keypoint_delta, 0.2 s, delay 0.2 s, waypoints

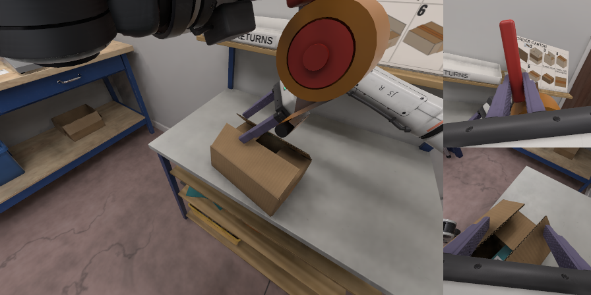R 75 328 414, -66 74 12, 17 0 98, 109. L 98 -1 286, 73 0 69, 63 -41 -66, 22. Base. Head 3 46. Camera 1295, 0 72 70, 100 0 0

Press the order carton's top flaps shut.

R496557518517500493479499460 L500499500487510514514492485 B500500500 E501500
